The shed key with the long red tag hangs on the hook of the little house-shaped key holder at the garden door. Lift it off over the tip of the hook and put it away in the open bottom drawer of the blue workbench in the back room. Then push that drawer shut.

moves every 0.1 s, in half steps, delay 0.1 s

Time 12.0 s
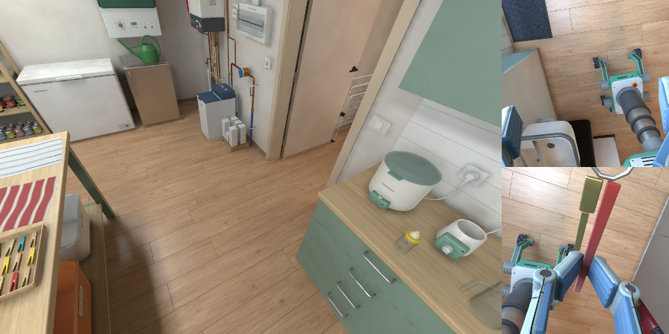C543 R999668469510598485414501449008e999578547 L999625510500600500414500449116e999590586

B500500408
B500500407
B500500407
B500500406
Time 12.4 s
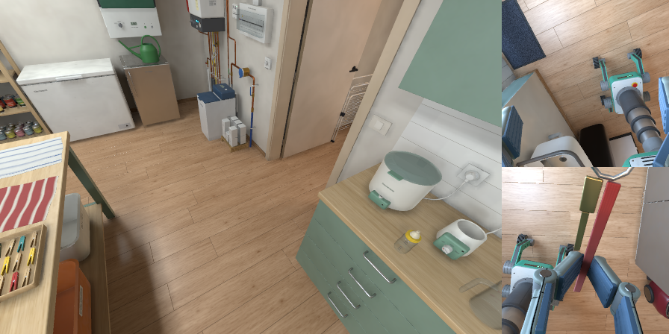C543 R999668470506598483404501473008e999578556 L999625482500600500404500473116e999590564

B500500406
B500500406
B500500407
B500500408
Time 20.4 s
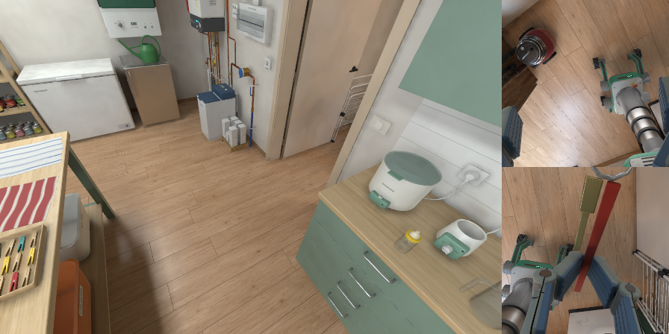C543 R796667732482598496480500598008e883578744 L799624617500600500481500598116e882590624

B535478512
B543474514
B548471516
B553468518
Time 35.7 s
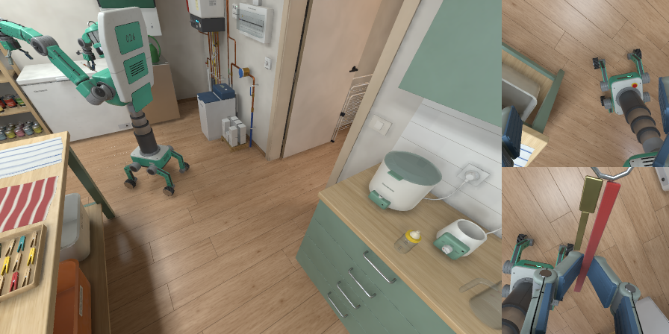C543 R143668744482598502517501598008e233578722 L104625635500600500518500598116e186590612

B576500559
B577500560
B578501560
B579501559
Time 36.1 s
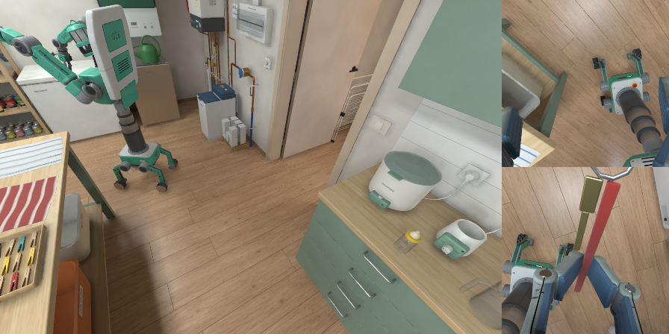C543 R100668728482598499501501600008e193578721 L080624615500600500501500600116e166590605

B578500559
B577500559
B575500557
B573500555
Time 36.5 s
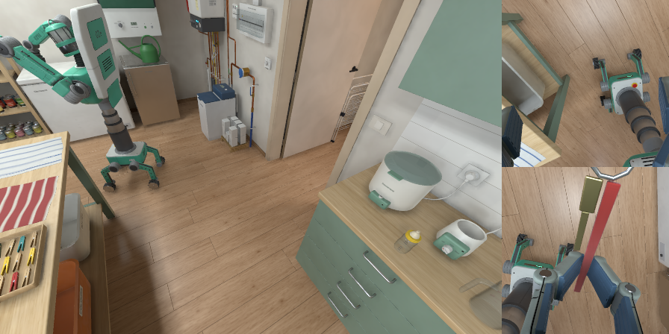C543 R056668702483598496482501598008e143578711 L057625587500600500482500598116e141590592

B569500553
B566500551
B563500548
B559499545
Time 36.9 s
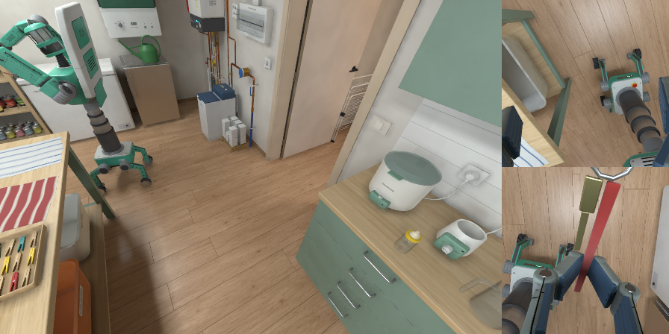C543 R025668677483598494468501595008e110578699 L044625563500600500468500595116e125590580

B554499542
B549499538
B544499533
B538499529
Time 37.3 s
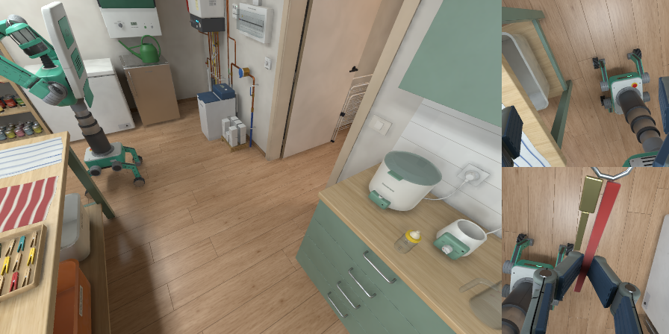C543 R007668657484598492458501591008e092578689 L036625545500600500459500591116e117590572

B532499525
B526499520
B520499515
B513500510
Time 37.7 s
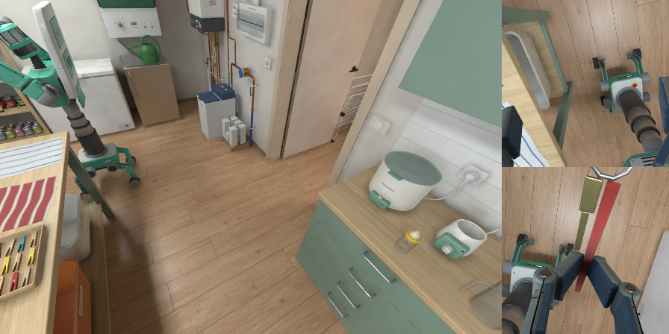C543 R000668643485598491453501588008e077578679 L032625533500600500453500588116e111590565

B507500505
B504500502
B506499501
B512499502
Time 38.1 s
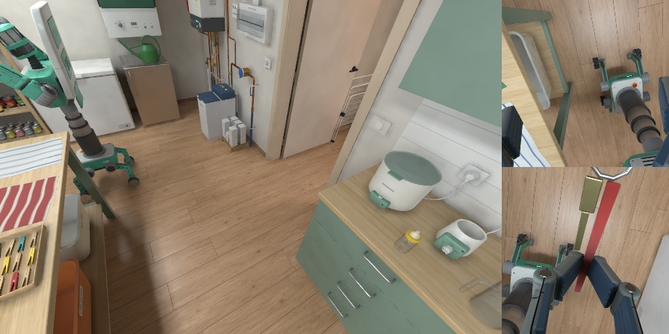C543 R000667639485598491451501587008e073578676 L032624530500600500451500587116e109590562

B519498503
B525497505
B531496506
B537496507
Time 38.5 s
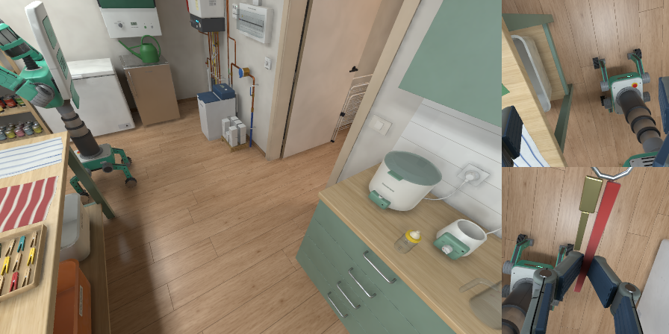C543 R000667633485598491450501587008e063578672 L024625525500600500450500587116e100590558

B543496508
B549495509
B554494510
B558494511
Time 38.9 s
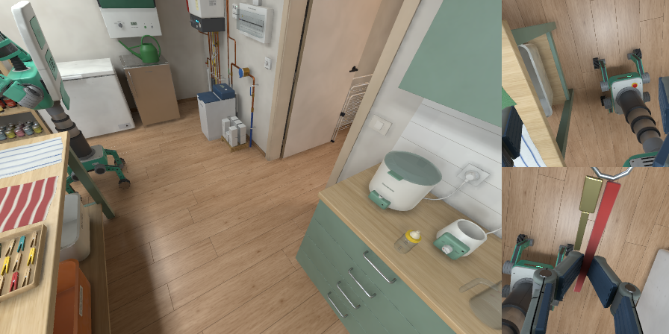C543 R000667624485598490448501586008e050578665 L012625516500600500448500586116e089590552

B561494511
B565494512
B569493513
B572493514
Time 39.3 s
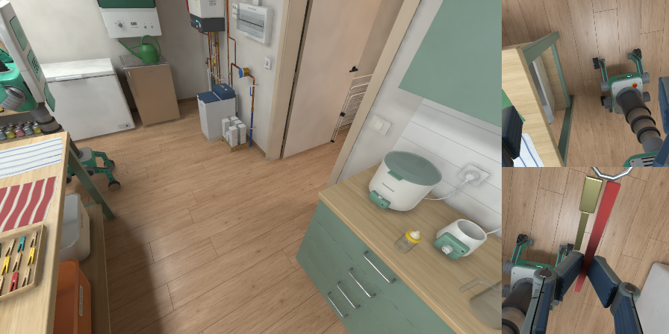C543 R000667606485598490445501584008e020578649 L000624500500600500445500584116e064590537

B574493514
B576493514
B577492514
B578492514
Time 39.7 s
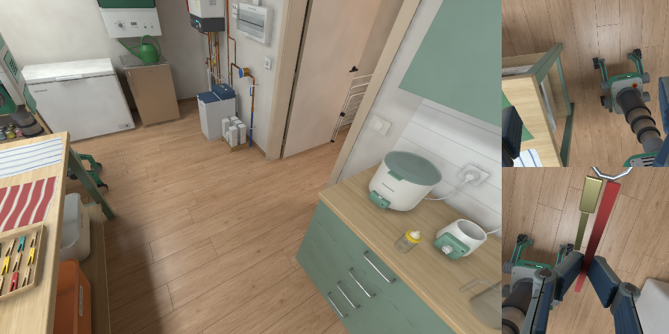C543 R000667589486598489442501582008e000578636 L000625484500600500442500582116e046590526

B578492515
B578492515
B577492514
B576493514
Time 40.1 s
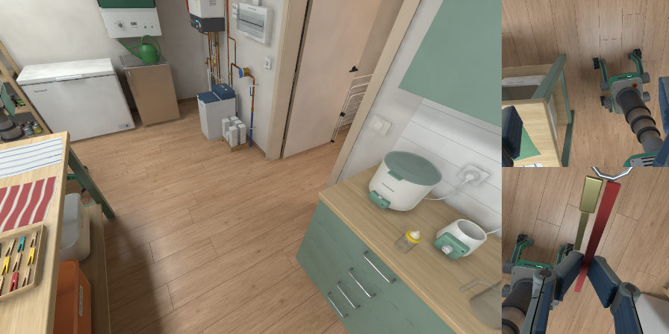C543 R000668564486598489438501579008e000578613 L000625463500600500439500579116e016590506

B574493514
B572493514
B569493513
B565493512
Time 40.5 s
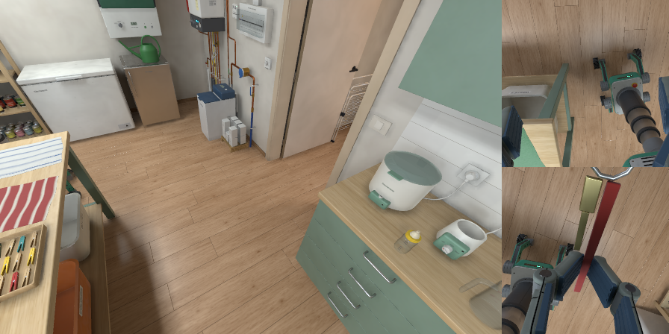C543 R000668545487598488436501577008e000578599 L000625446500600500436500577116e000590493

B561494511
B557494511
B553495510
B548495509
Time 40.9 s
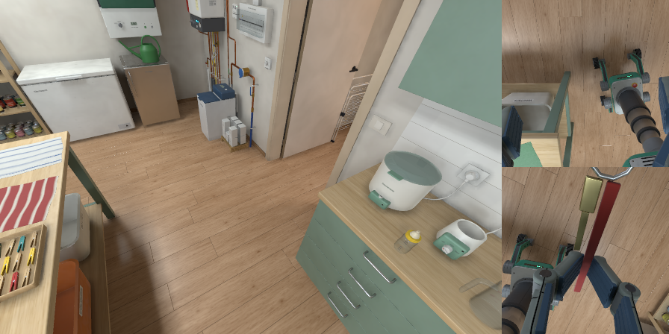C543 R000668525487598488433501574008e000578579 L000625427500600500433500574116e000590476

B543496508
B537496507
B531497506
B525497505
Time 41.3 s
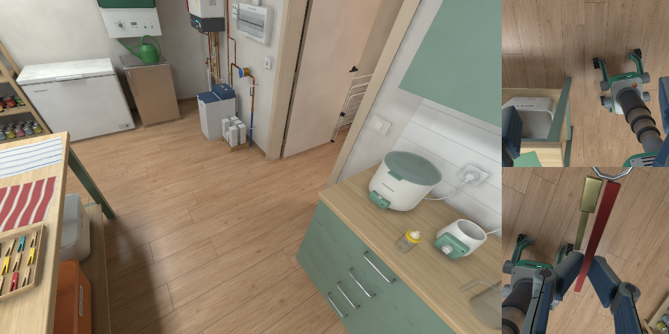C543 R000668513488598487432501573008e000578568 L000625416500600500432500573116e000590466

B519498503
B513498502
hold
B504499503
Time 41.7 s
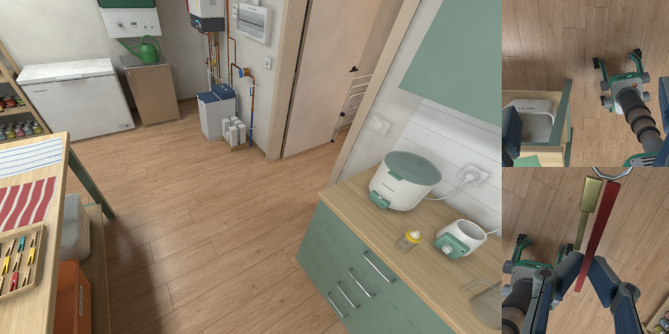C543 R000668508488598487431501572008e000578564 L000625412500600500431500573116e000590463

B507499507
B514497514
B520496520
B528495527
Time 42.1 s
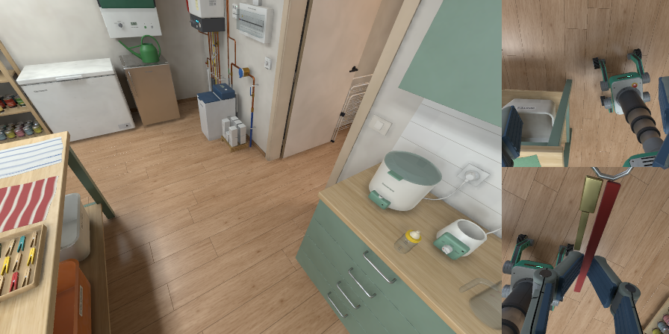C543 R000667503488598487429501570008e000578562 L000624409500600500429500571116e000590461

B534494534
B541492540
B546491546
B552491552
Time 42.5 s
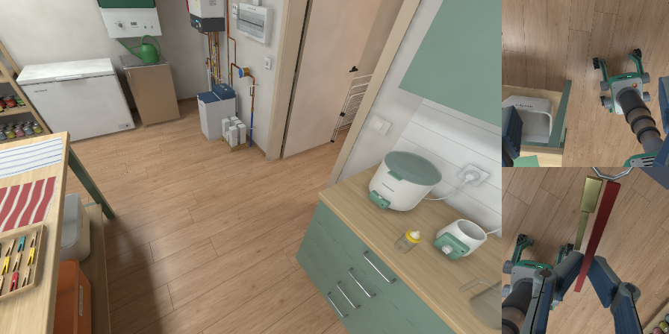C543 R000667478489598485421501562008e000578542 L000624392500600500421500562116e000590451

B557491556
B562490560
B566490565
B569489569
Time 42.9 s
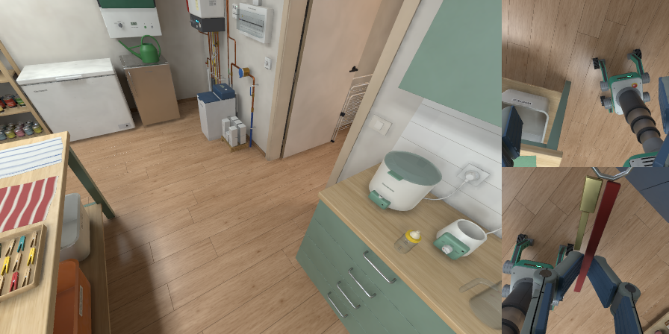C543 R000668441492598484412501547008e000578514 L000625369500600500412500548116e000590437

B572489571
B574488573
B576489574
B577489576
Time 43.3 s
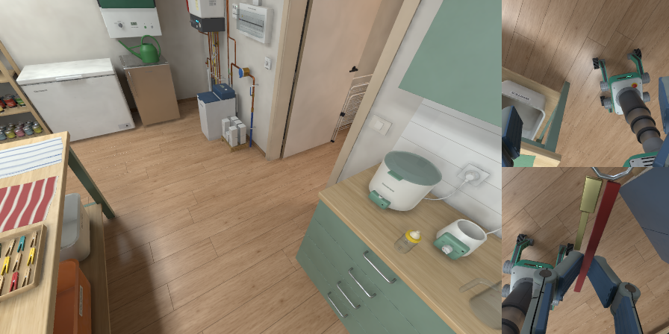C543 R000668395496598483404501528008e000578476 L000624344500600500404500529116e000590420

B577489576
B576488575
B575488574
B574489573
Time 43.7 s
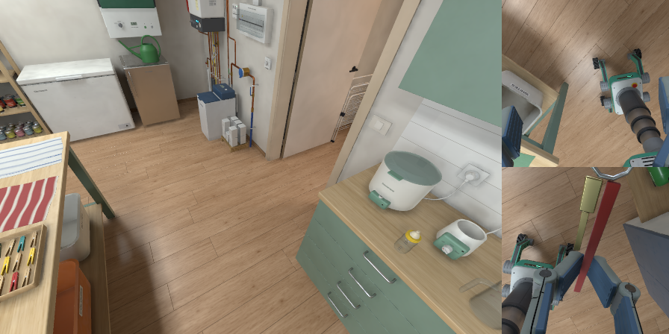C543 R000668348499598482400501507008e000578435 L000625320500600500400500507116e000590402

B571489570
B568489567
B564490564
B561491560
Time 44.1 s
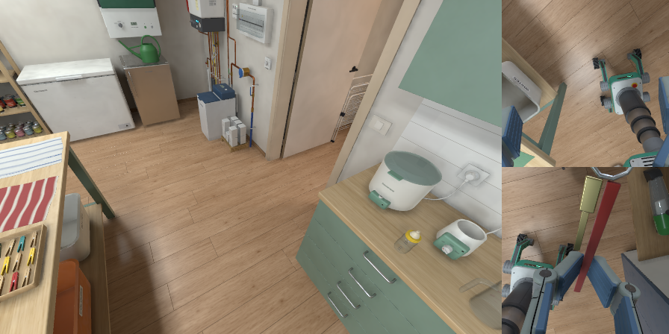C543 R000668313502598483400501490008e000578406 L000625305500600500400500490116e000590391

B556491555
B551491550
B545492545
B539493539
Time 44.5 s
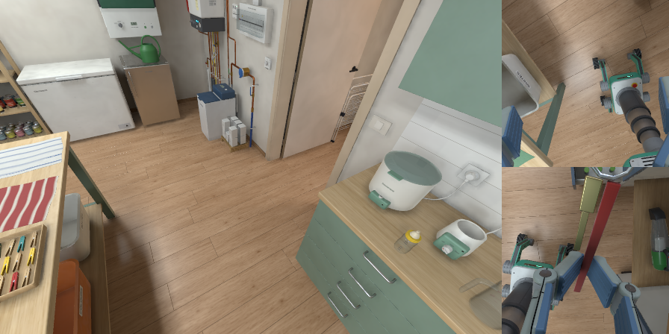C543 R000668283505598483404501473008e000578369 L000625294500600500404500474116e000590377

B533494533
B526495526
B519496519
B512497513
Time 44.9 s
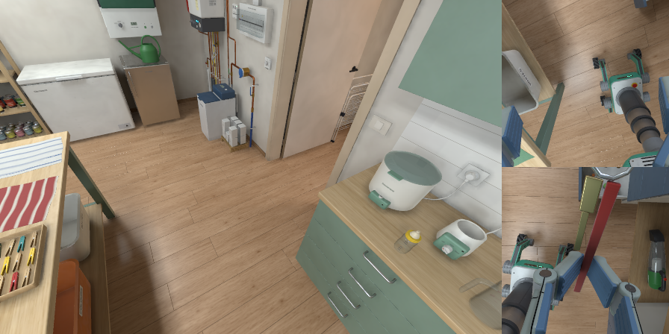C543 R000668270507598484406501466008e000578354 L000625290500600500406500466116e000590372

B506499506
hold
hold
hold
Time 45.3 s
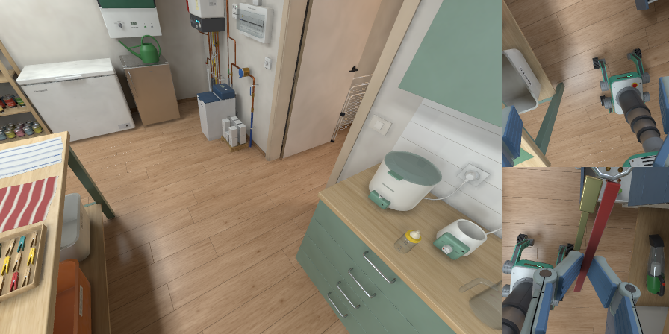C543 R000668268507598483406501465008e000578352 L000624290500600500406500465116e000590371

hold
hold
hold
hold
B502500500
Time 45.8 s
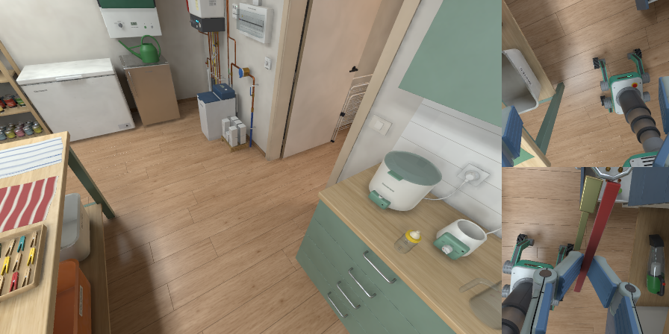C543 R000668268507598483406501465008e000578352 L000625290500600500406500465116e000590371

B508501502
B517502504
B528504506
B538505508
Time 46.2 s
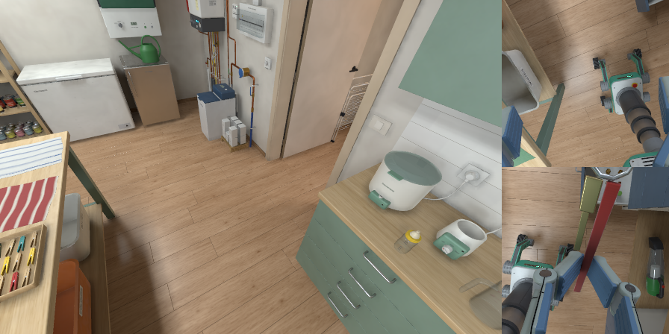C543 R000667265507598483407501464008e000578349 L000624287500600500406500465116e000590368

B547507510
B554508512
B560508513
B566509514
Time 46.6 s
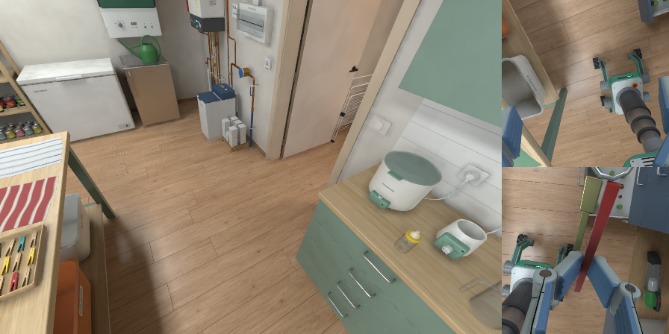C543 R000668247508598484408501462008e000578332 L012625272500600500408500462116e000590355

B570510515
B572510516
B572510516
B572510516
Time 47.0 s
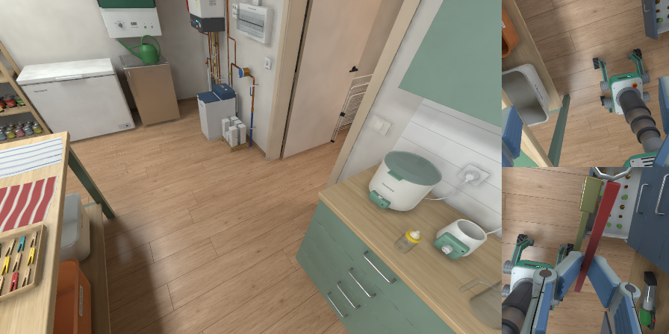C543 R000668222508598484409501458008e000578307 L032625252500600500409500458116e004590334

B570510515
B565509514
B560508513
B554507512
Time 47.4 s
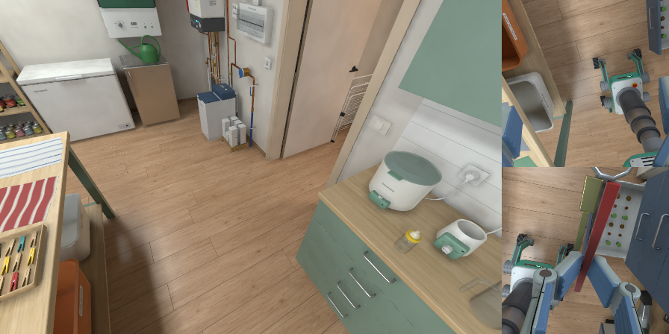C543 R000668196509598485412501453008e000578277 L054625232500600500411500454116e024590310

B546506510
B537505508
B528504506
B518503504
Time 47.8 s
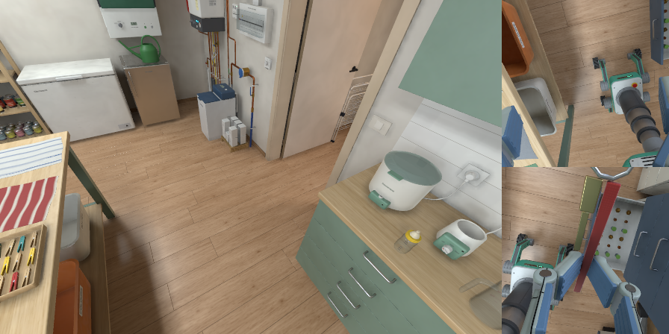C543 R000668184509598485413500451008e000578265 L066625222500600500412500452116e032590300

hold
hold
hold
hold
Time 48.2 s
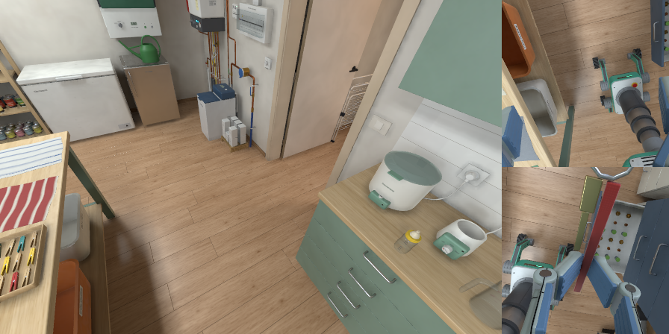C543 R000667182509598485413500451008e000578261 L068625221500600500413500451116e035590297

hold
hold
hold
hold
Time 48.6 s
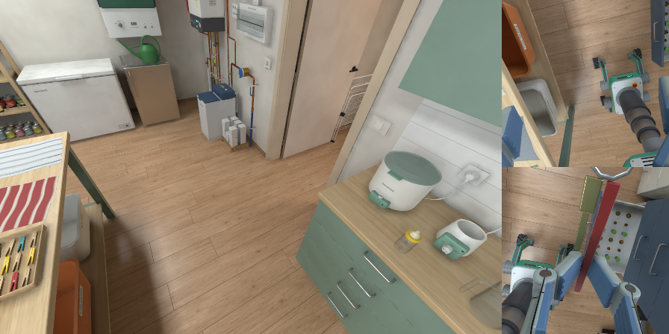C543 R000668182509598485413501451008e000578261 L068625220500600500413500451116e035590297

R499500502 L498500504
R499508502e503512493 L499508502e503518493
R499518502e502524494 L499518502e504530491
R497528501e502536494 L497530503e504542491
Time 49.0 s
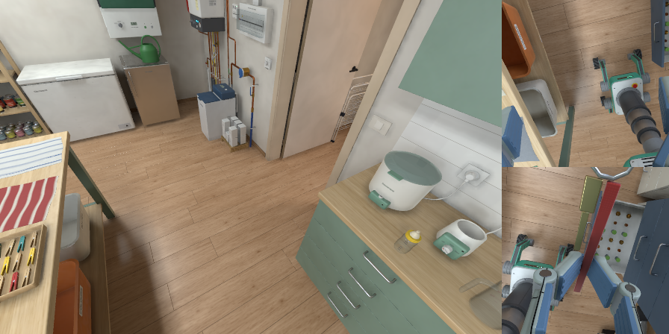C543 R000670182509598485413501451008e000580261 L068627220500600500413500451116e035592297

R497538501e502544494 L497538503e505546493
R499548502e506548492 L498548504e504550495
R499554502e506550490 L498554504e502550494
R499548502e503548493 L499548502e502550494
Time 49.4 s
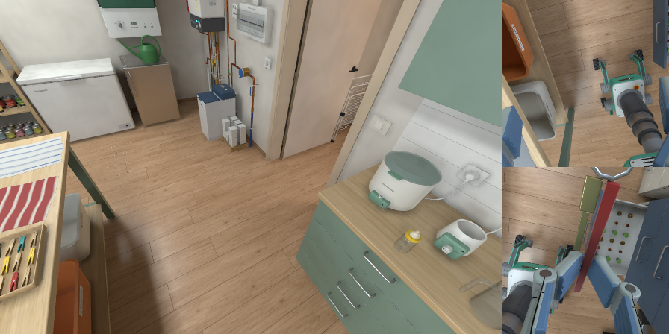C543 R000680182509598485413501451008e000589260 L068637221500600500413500451116e035600298

R499542502e502546494 L497542501e503550493
R498538504e502546494 L497540503e505550493
R498542504e502548494 L498542504e503550493
R497542501e503548493 L499542502e503552493
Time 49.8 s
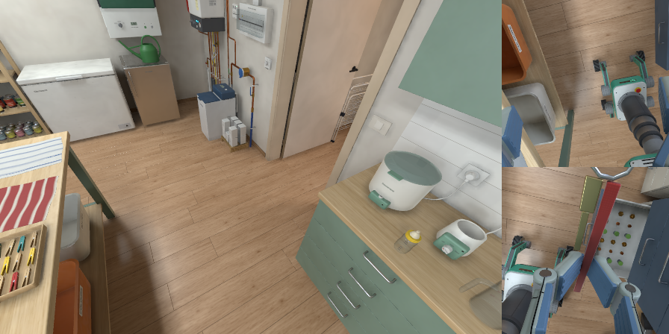C543 R000689182509598485413501451008e000598260 L068646221500600500413500451116e035609298

R497540501e502548494 L499540502e504552491
R497540501e502548494 L497540503e505552493
R499542502e502548494 L498542504e505552493
R499544502e503548493 L498544504e503552493
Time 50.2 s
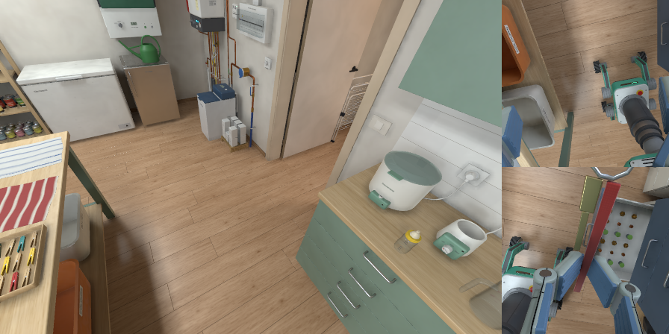C543 R000697182509598485413501451008e000605260 L067654221500600500413500451116e035616298

R499542502e504548495 L499544502e503552493
R499540502e504548495 L497542501e503552493
R499542502e502548494 L499540502e503552493
R499542502e503548493 L498542504e503550493
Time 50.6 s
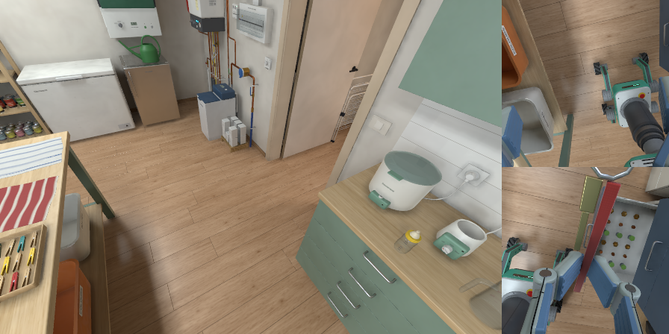C543 R000707182509598485413501451008e000617260 L068665221500600500413500451116e035628298

R497544501e503548493 L499544502e503550493
R497540501e502546494 L497540501e505550493
R499540502e502546494 L498538504e505550493
R499534502e502546496 L498534504e503552493
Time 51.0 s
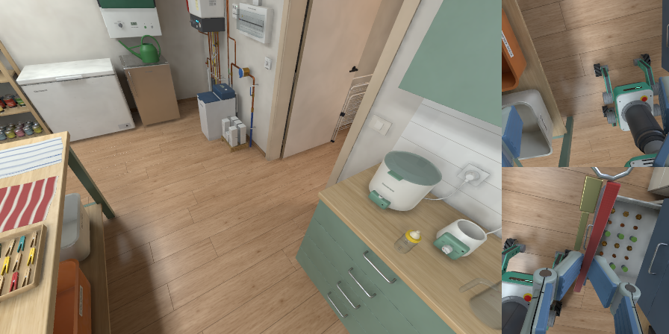C543 R000717182509598485413501451008e000626260 L068674221500600500413500451116e035637298

R499526502e500544500 L498528504e504552491
R497514501e501528498 L497516501e505538489
hold
hold
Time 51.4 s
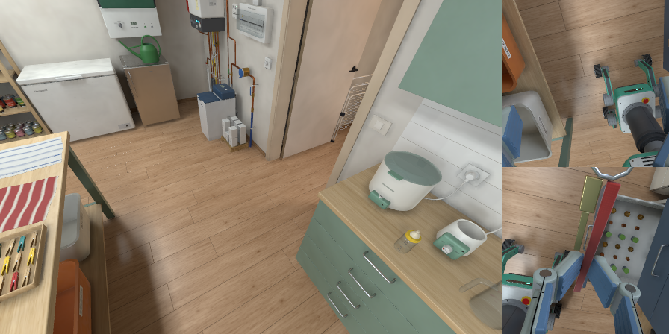C543 R000721182509598485413501451008e000632261 L068678221500600500413500451116e036644297

hold
hold
hold
R477534508504500502500
R456572516507500505500
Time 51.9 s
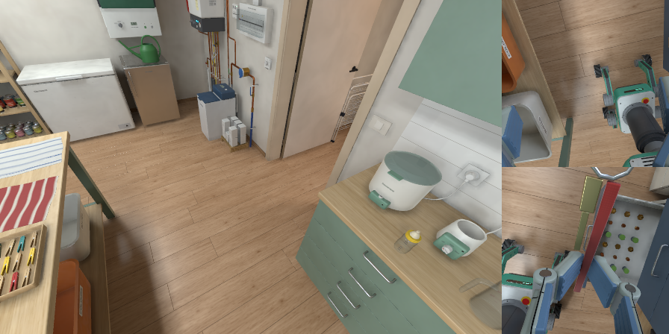C543 R000721182509598485413501451008e000631261 L068678221500600500413500451116e036643297

R443594517510500506500
R443592517510500506500
R442590519511500505500
R444590520508500506500
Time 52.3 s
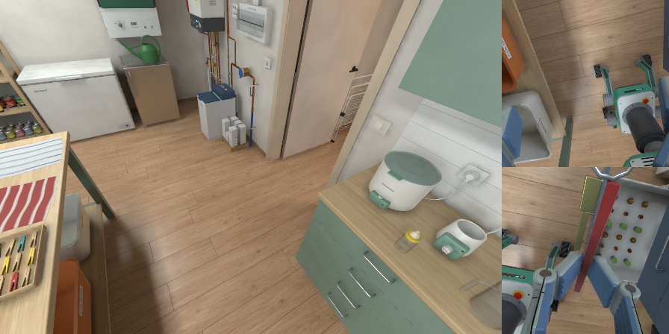C543 R000738185506599491413500451008e000633254 L068678221500600500413500451116e036643297

R445588518508500506500
R445590518510500506500
R445590518510500506500
R444590520508500506500
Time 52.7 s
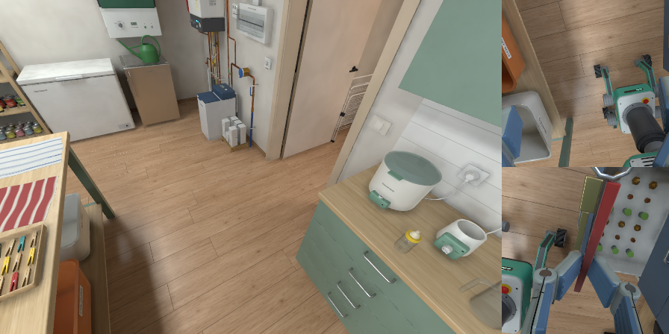C543 R000756188502600498413501451008e000637242 L068678221500600500413500451116e036643297

R444588520508500506500
R445588518510500506500
R445590518510500506500
R445590518508500506500
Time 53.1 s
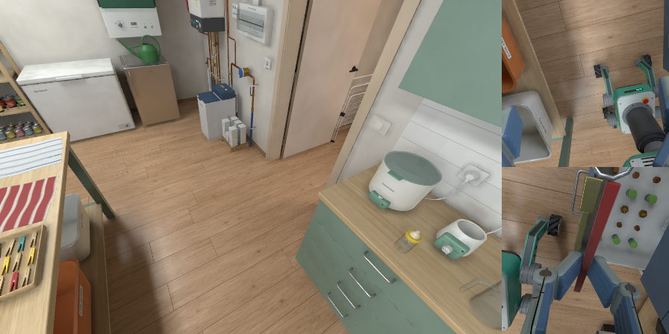C543 R000778192497600507413501451008e000649224 L067678220500600500413500451116e035643297

R445588518508500506500
R445588518508500506500
R445588518508498506500
R445588518508498506500
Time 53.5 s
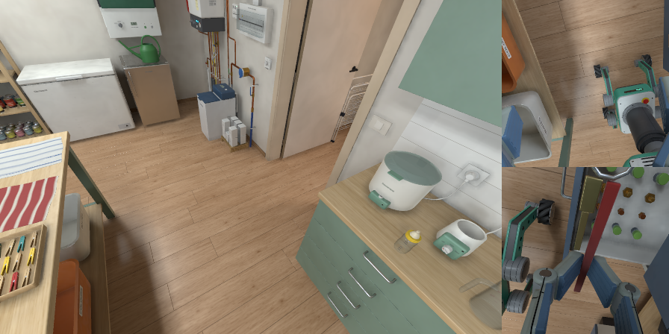C543 R000795195494599513413501451008e000660213 L067678220500600500413500451116e035643297

R445588518510500506500
R445588518510500506500
R445588518508500506500
R445588518508500506500
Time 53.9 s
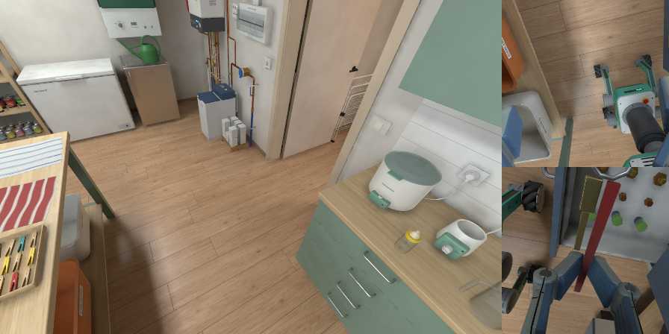C543 R000814198489597520413501451008e000677201 L067678220500600500413500451116e035643297

R445588518508500506500
R449582518508500506500
R469552513
R489518506
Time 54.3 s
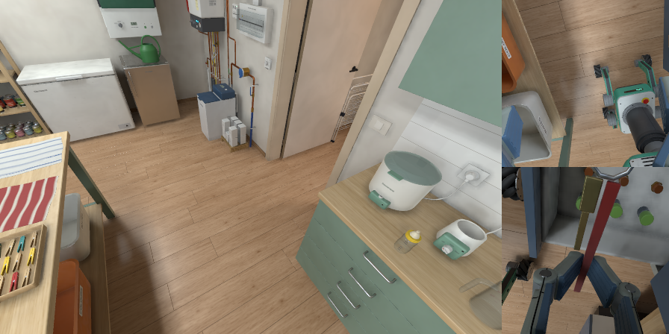C543 R000834202485595527413501451008e000699193 L067678220500600500413500451116e035643297

hold
hold
hold
hold
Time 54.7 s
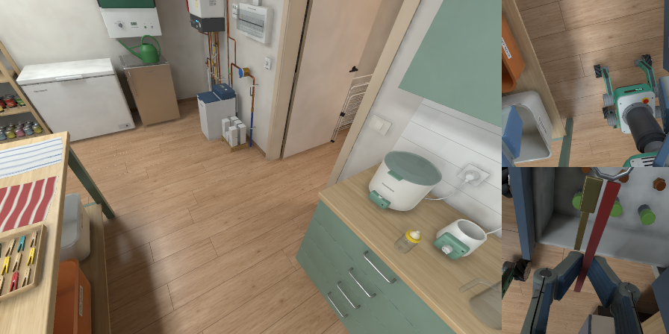C543 R000835202485595527413500450008e000699193 L067678220500600500413500451116e036643297

R502494501
hold
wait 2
R498534495503500503500
R495570487505500504500
